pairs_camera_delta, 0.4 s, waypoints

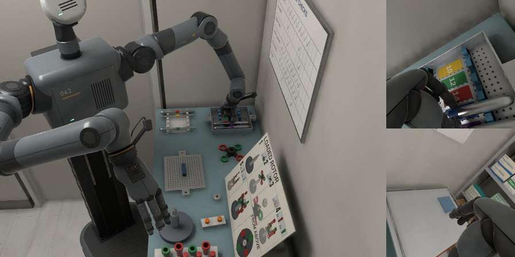R -104 186 843, 2 74 68, 58 54 -61, 96, tips 17 -13 122, 29 106 123, 6 107 125, -18 107 121. L 183 -32 1725, 3 94 35, 36 31 -88, 2, tips 17 -33 123, 25 -59 125, 6 -45 64, -14 -43 57. Base. Camera 1175, -2 -74 -67

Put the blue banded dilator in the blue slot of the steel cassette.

R: position x=+0 y=+0 z=+0 | L: position x=+0 y=+2 z=+2 rotation rx=+0.1 ry=+0.0 rz=-0.1 grip=-2 thumb thumb_x=+2 thumb_y=-6 thumb_z=-1 index index_x=-1 index_y=+7 index_z=-2 middle middle_x=+0 middle_y=+0 middle_z=+0 ring ring_x=+0 ring_y=+0 ring_z=+0 | base forward=+0 left=+0 turn_left=-0.1
